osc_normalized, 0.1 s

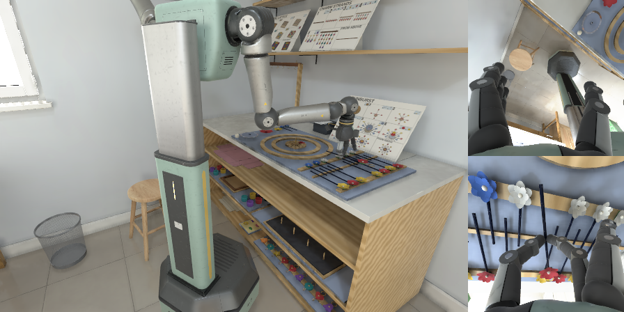R 379 -545 869, 10 -2 -99, 97 -22 10, 0, tips 0 -10 145, 23 89 140, 0 8 147, -23 89 140. L 410 330 1315, 0 0 -100, 0 -100 0, 126, tips 0 76 145, 23 -74 147, 0 -74 147, -23 -74 147. Base. Camera -786 -691 1308, 78 50 -38, 54 -84 -2

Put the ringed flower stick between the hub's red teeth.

[0.128, 0.111, -0.001, -0.003, 0.000, 0.170, 1.00, 0.000, 0.000, 0.000, 0.000, 0.000, 0.000, 0.000, 0.000, 0.000, 0.000, 0.000, 0.000, 0.000, 0.000, 0.000, 0.000, 0.000, 0.000, -1.00, 0.000, 0.000, 0.000, 0.000, 0.000, 0.000, 0.000, 0.000, 0.000, 0.000, 0.000, 0.000, 0.000, 0.000, 0.000]
